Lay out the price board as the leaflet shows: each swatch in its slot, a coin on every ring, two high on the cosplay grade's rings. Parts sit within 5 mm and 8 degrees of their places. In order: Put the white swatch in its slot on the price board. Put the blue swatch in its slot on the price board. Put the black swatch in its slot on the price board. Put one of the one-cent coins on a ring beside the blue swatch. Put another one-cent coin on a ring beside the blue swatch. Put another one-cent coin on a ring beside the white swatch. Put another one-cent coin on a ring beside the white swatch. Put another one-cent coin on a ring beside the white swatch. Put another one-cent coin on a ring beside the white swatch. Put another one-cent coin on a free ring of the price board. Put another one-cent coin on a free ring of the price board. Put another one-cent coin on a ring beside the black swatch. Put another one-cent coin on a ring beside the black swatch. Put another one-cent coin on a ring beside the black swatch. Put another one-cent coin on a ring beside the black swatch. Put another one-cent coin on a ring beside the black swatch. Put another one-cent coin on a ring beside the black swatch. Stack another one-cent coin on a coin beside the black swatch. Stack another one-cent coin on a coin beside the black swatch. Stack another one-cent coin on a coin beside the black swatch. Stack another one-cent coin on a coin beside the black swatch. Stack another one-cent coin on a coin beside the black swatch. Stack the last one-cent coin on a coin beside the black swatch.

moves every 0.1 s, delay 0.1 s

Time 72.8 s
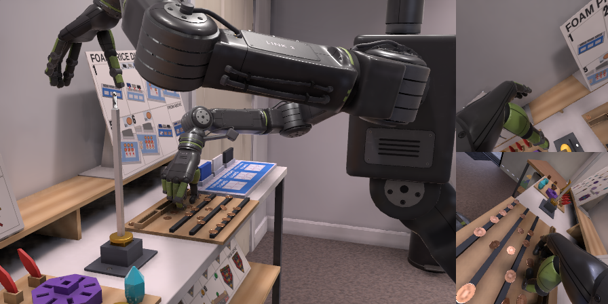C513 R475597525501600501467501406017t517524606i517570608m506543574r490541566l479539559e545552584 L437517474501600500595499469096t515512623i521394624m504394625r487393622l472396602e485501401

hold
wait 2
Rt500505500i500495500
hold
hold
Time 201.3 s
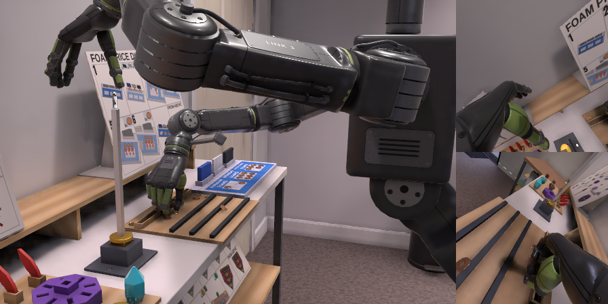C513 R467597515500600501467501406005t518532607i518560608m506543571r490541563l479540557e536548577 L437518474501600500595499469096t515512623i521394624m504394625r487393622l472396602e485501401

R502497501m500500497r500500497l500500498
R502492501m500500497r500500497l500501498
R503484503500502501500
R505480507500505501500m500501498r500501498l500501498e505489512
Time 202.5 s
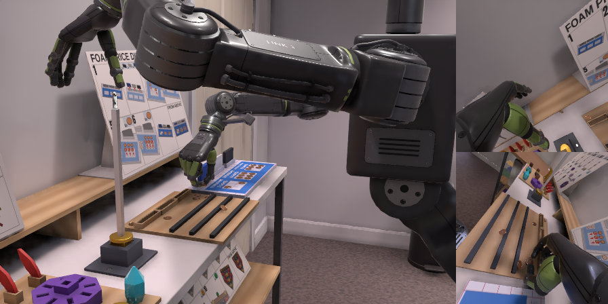C513 R484588545500600501443501418005t518532606i518560609m506545565r490541558l478541552e562541600 L437517474501600500595499469096t515512623i521394624m504394625r487393622l472396602e485501401

R528498546501510500500
R528499546500510499500
R527499545500510499500
R527498545500511500500
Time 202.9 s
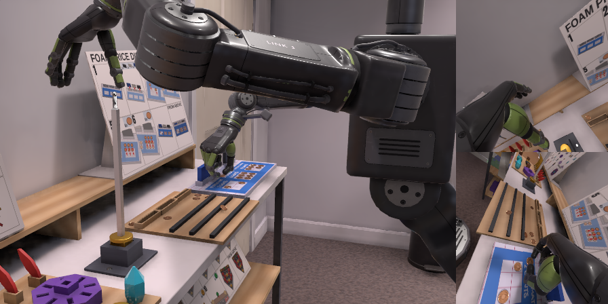C513 R495588565500600501431501427005t518532606i518560609m506545565r490541558l478541552e581535607 L437517474501600500595499469096t515512623i521394624m504394625r487393622l472396602e485501401

R527498545500511500500
R527499545501510499500t499502499m500500499r499501500
R527499545501510499500t499501499i500496498m500500501l500500501
R527499545500510500500r500500502
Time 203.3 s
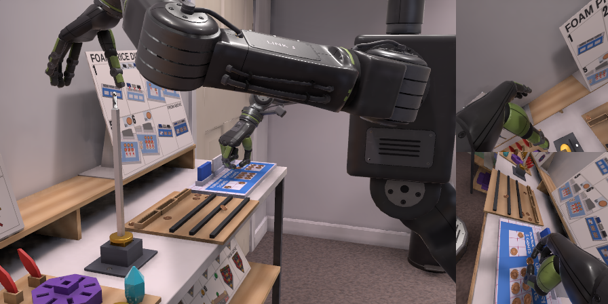C513 R507588585501600501421501439005t518532607i518560609m506545565r490541558l478541552e597527609 L437517474501600500595499469096t515512623i521394624m504394625r487393622l472396602e485501401

R527502545500510500500t500501499m500499502l501500502
R525505541500510500500
R517511528501508500500
R509515513501505500500
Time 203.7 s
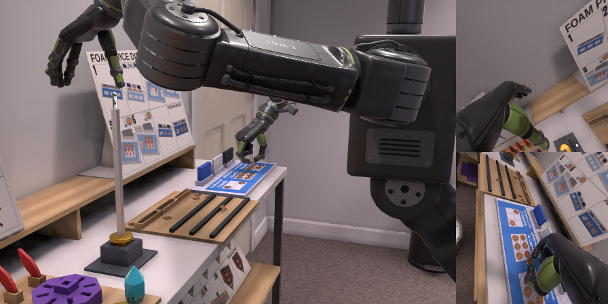C513 R518589605501600500412501452005t518532607i518560608m506544567r490541560l479541554e608520609 L437517474501600500595499469096t515512623i521394624m504394625r487393622l472396602e485501401

R503513504
R501508500500501500500
hold
R501500499
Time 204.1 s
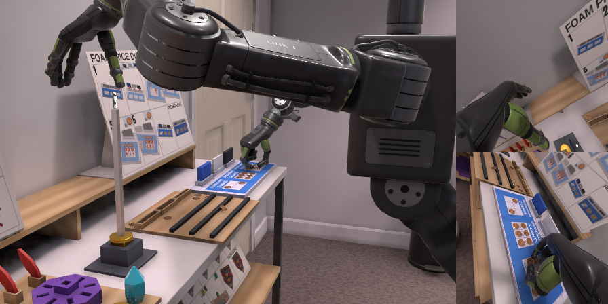C513 R520595609501600501410501456005t518532607i518560608m506544567r490541560l479541554e609520609 L437518474501600500595499469096t515512623i521394624m504394625r487393622l472396602e485501401

hold
hold
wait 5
R500498497
hold
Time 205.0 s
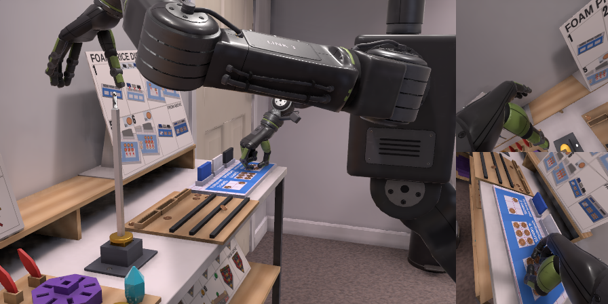C513 R520595609501600501410501456005t518532607i518560608m506544567r490541560l479541554e609520609 L437517474501600500595499469096t515512623i521394624m504394625r487393622l472396602e485501401

hold
hold
R501499500
R502499501
hold
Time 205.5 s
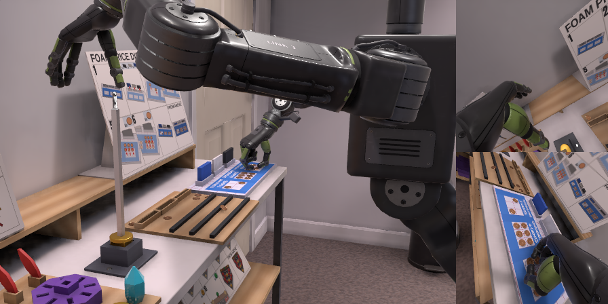C513 R520595609501600501410501456005t518532607i518560608m506544567r490541560l479541554e609520609 L437517474501600500595499469096t515512623i521394624m504394625r487393622l472396602e485501401

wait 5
R501498499
hold
hold
hold
R501500500501501500500t500501500i501498499m500500501
R501501500t499500500i500499500m500500499
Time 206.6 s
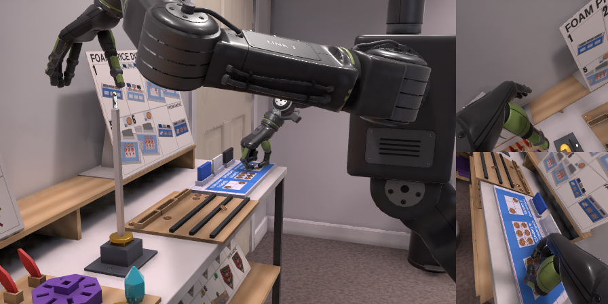C513 R520595609501600501410501456005t518532607i518560608m506544567r490541560l479541554e609520609 L437517474501600500595499469096t515512623i521394624m504394625r487393622l472396602e485501401

Rt500498500i500502500m500500499
R501499499t500495500i499505500m500500499
R501495499t500491501i499510500m500500502r500500502l500499501
R501491498500499500500t500494501m500500505l500498503
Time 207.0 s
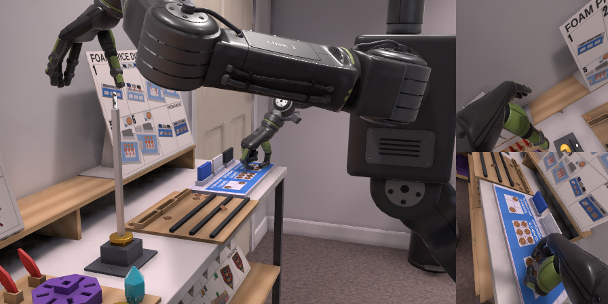C513 R520595609501600501410501457010t517528607i518563608m506543566r490541560l479541554e609520609 L437517474501600500595499469096t515512623i521394624m504394625r487393622l472396602e485501401

R499484496500497500500t500497499m500500506l500499504
R496480491500496500500i500501499m500500505r500500502l500499504
R488483477500494500500m500500503l500500502
R480488462500491500500r500500502l500500501
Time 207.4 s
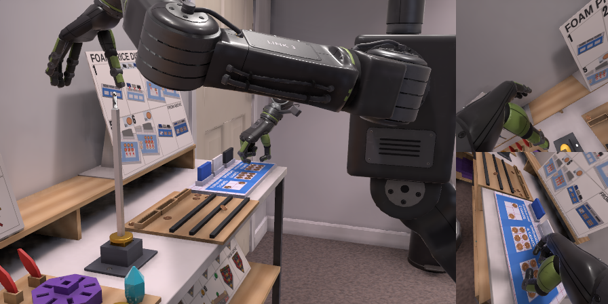C513 R519589607501600502412501453017t517524606i517570608m506543573r490541563l479539558e610519608 L437517474500600500595499469096t515512623i521394624m504394625r487393622l472396602e485501401

R475493455500490500500m500500501r500500502l500500501
R474498454500491500500e473516503
R475500453500491500500
R475499453500490500500r500499501
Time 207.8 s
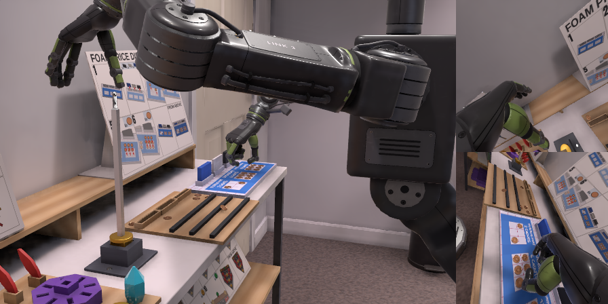C513 R508587588501600502419501441017t517524606i517570608m506543574r490541565l478539560e601525609 L437518474501600500595499469096t515512623i521394624m504394625r487393622l472396602e485501401

R476499453500490500500
R475499453500490500500
R475500453499491500500r500500501
R475500454499491501500
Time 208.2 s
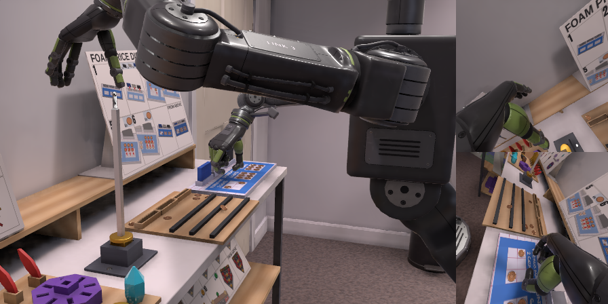C513 R498588567501600502429502430017t517524606i517570608m506543574r490540566l478539560e586533608 L437517474501600500595499469096t515512623i521394624m504394625r487393622l472396602e485501401

R476500454500490501500
R475499454500490500500
R475499454500491500500
R475500454500491501500e457508479
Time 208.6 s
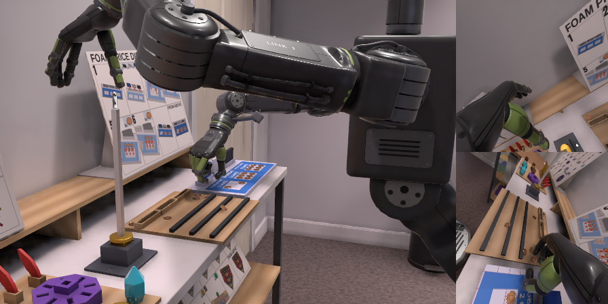C513 R487588547501600501440501420017t517524606i517570608m506543574r490541566l478539560e568540603 L437517474501600500595499469096t515512623i521394624m504394625r487393622l472396602e485501401

R475500454500491501500e457504477
R475499454500491501500e458505473
R476500454500490500500
R476500454500490500500
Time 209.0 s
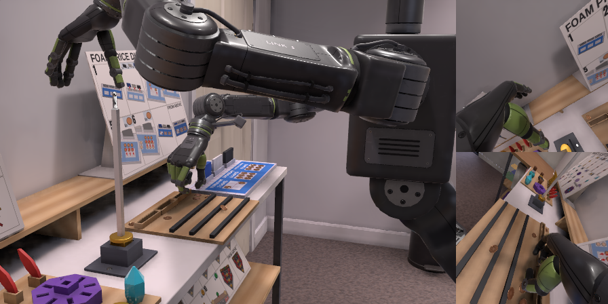C513 R476588527500600501451501413017t517524606i517570608m506543574r490541566l478539560e550543592 L437517474501600500595499469096t515512623i521394624m504394625r487393622l472396602e485501401

R476503455500491501500
R477506459499491501500
R485512472499493501500
R494515486500496501500
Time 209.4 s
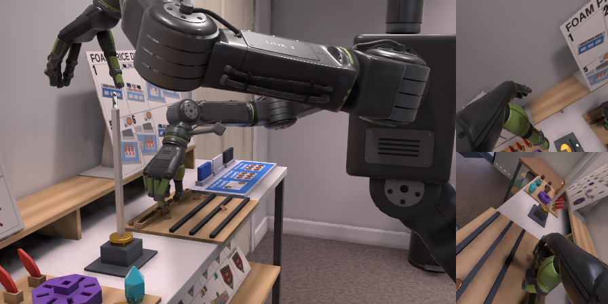C513 R466591508501600501464501407017t517524606i517570608m506543574r490541566l478539560e534545576 L437518474501600500595499469096t515512623i521394624m504394625r487393622l472396602e485501401

R499513496
R501508500500499501500
hold
R501501500
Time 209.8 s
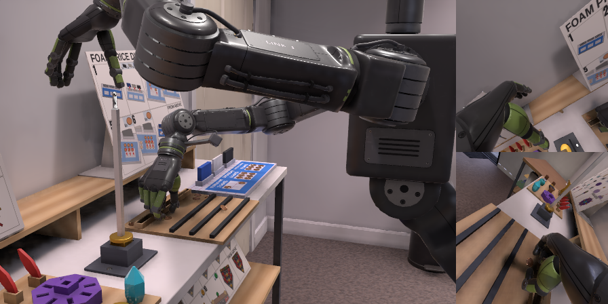C513 R465596506500600501467501406017t517524606i517570608m506543574r490541566l478539560e532548571 L437517474501600500595499469096t515512623i521394624m504394625r487393622l472396602e485501401

hold
hold
hold
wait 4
R502499502
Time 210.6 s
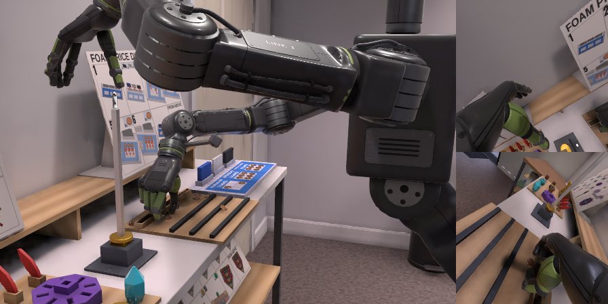C513 R465596506500600501467501406017t517524606i517570608m506543574r490541566l478539560e532548571 L437518474501600500595499469096t515512623i521394624m504394625r487393622l472396602e485501401

hold
hold
hold
R501501500t500505500i500495500
R500503499
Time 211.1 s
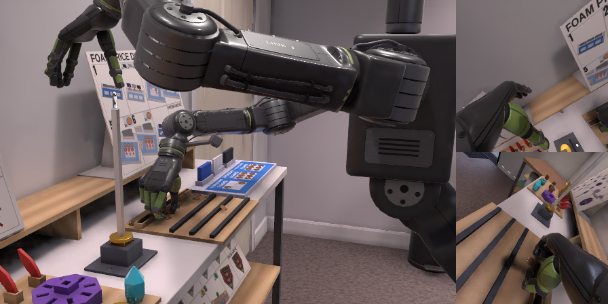C513 R465596507500600501467501406017t517524606i517570608m506543574r490541566l478539560e532548572 L437518474501600500595499469096t515512623i521394624m504394625r487393622l472396602e485501401

Ri500495500
Rt500502500i500495500
hold
Rt500502500i500496500
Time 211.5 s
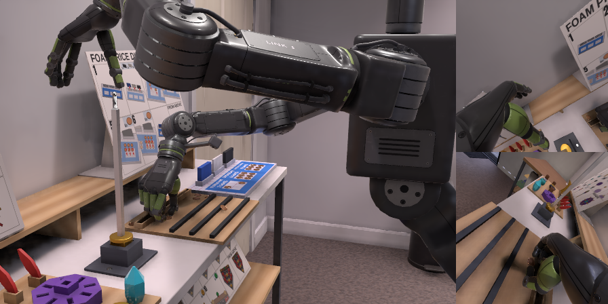C513 R465597506500600501467501406010t517529606i518564607m506543574r490541566l478539560e532548571 L437517474501600500595499469096t515512623i521394624m504394625r487393622l472396602e485501401

Rt500503500i500496500
Rt500503500i500496500
Rt500503500i500496500
Rt500500499i500499500
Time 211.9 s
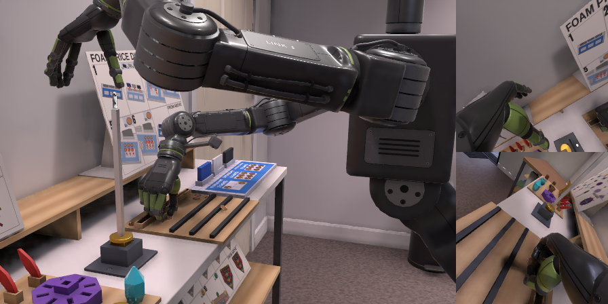C513 R465597506500600501467501406006t517531606i518561607m507543574r490541566l478539560e532548571 L437518474501600500595499469096t515512623i521394624m504394625r487393622l472396602e485501401

Rt501502498i501497498m500500498r500500498l501500498
Rt501503498m500500497r500500497
Rt501504499i501496499m500500497l501500497
Rt500503499m500500497r500500497
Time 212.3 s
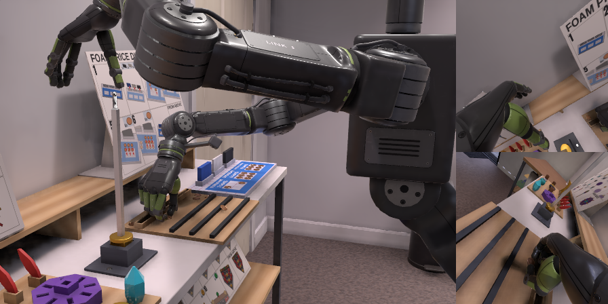C513 R465597506500600501467501406005t518532606i518561607m507543572r490541565l479539558e532548571 L437518474501600500595499469096t515512623i521394624m504394625r487393622l472396602e485501401

Rm500500497r500500497l501500497
R502499501m500500497
R502496501500501500500m500500497r500500497l500500498
R502492501
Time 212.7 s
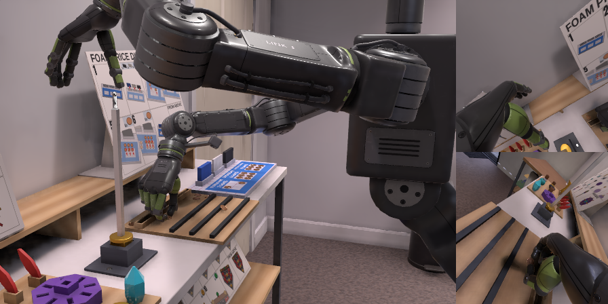C513 R465597506500600501467501406005t518532607i518560608m507543568r491540561l480539555e532548571 L437518474501600500595499469096t515512623i521394624m504394625r487393622l472396602e485501401

R503484503500502500500m500500497r499501498l500501498
R506480507500503500500e503489512
R515482521500506500500
R525486534500508500500m500501499r500501499l500501499
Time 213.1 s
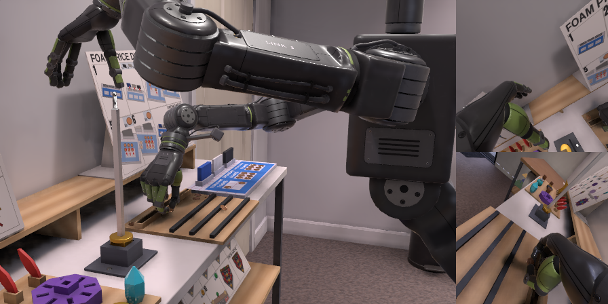C513 R466592508500600501464501407005t518532607i519560608m507543565r490541559l479540553e533546574 L437518474501600500595499469096t515512623i521394624m504394625r487393622l472396602e485501401

R530492542499508500500
R531497544499508500500
R531498544500509499500
R530498543500509499500
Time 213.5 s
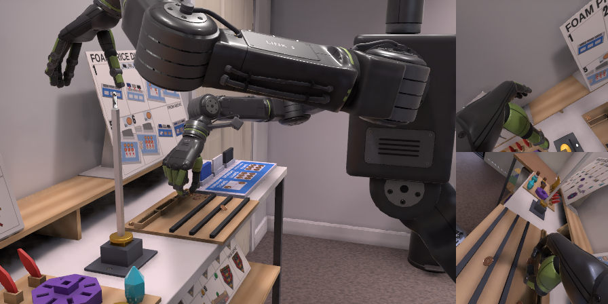C513 R477588525499600501453500412005t518532607i519560608m507544564r490542558l479541552e548544590 L437517474501600500595499469096t515512623i521394624m504394625r487393622l472396602e485501401

R528498543500508500500e542489526
R527499545500508499500
R526499546500509499500
R525499546500509500500
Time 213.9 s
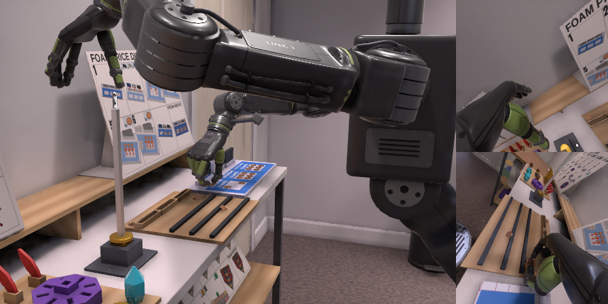C513 R489588544500600501442500419006t518532607i519560608m507544564r490542558l479541552e566540602 L437518474501600500595499469096t515512623i521394624m504394625r487393622l472396602e485501401

R523499547500508500500
R521499548500508499500
R520499548501509499500
R519498548501509500500
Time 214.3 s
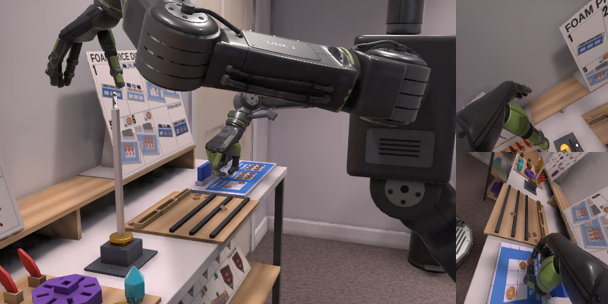C513 R499588565500600500432500427006t518532607i519560608m507544564r490542558l479541552e584535608 L437517474501600500595499469096t515512623i521394624m504394625r487393622l472396602e485501401

R518498549500508500500
R518499549500508500500
R518499549500509500500
R518498549501509500500
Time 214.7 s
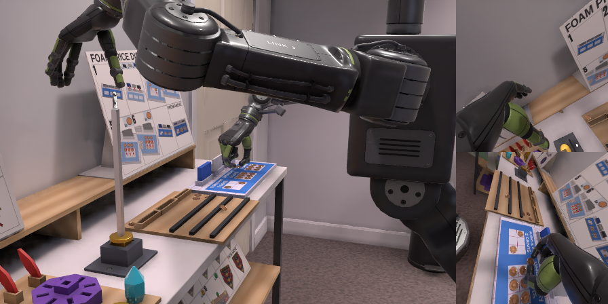C513 R506587587500600500423501437005t518532607i519560608m507544564r490542558l479541552e597528609 L437517474501600500595499469096t515512623i521394624m504394625r487393622l472396602e485501401

R518498548501508499500
R517499548500508500500
R517502548500509500500
R517506545501509500500
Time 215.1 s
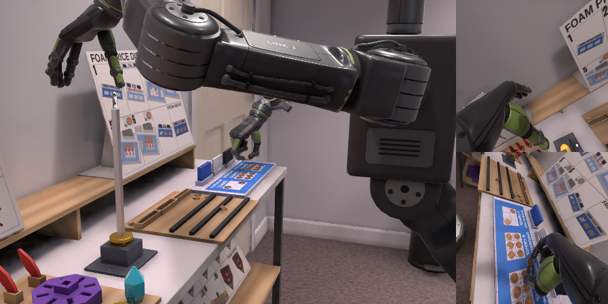C513 R513587609500600500415501447005t518532607i519560608m507544564r490542558l479541552e604524609 L437517474501600500595499469096t515512623i521394624m504394625r487393622l472396602e485501401

R512511530501506500500
R506514514501504500500
R502513503
R500508500500501500500
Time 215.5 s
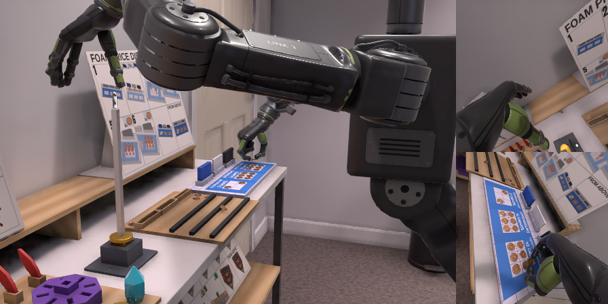C513 R518592623501600501410501456005t518532607i519560608m507544564r490542558l479541552e605524609 L437517474500600500595499469096t515512623i521394624m504394625r487393622l472396602e485501401

R500503499
R501500499
hold
hold
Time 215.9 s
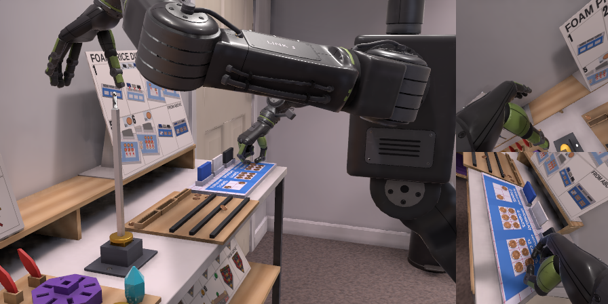C513 R518595623501600500410501456005t518532607i519560608m507544564r490542558l479541552e604525609 L437517474501600500595499469096t515512623i521394624m504394625r487393622l472396602e485501401

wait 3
R500498498
hold
R500498498
hold
hold
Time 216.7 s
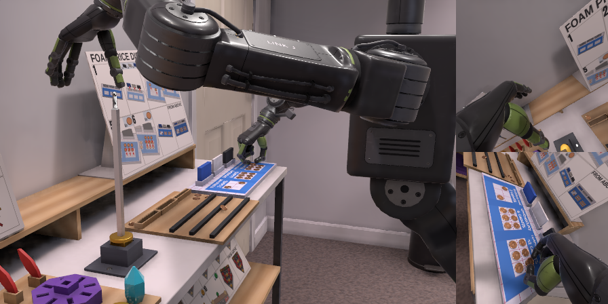C513 R518595623501600501410501456005t518532607i519560608m507544564r490542558l479541552e604525609 L437517474501600500595499469096t515512623i521394624m504394625r487393622l472396602e485501401

R502499500
R503499501i500495497r500501499
hold
hold
R501499499
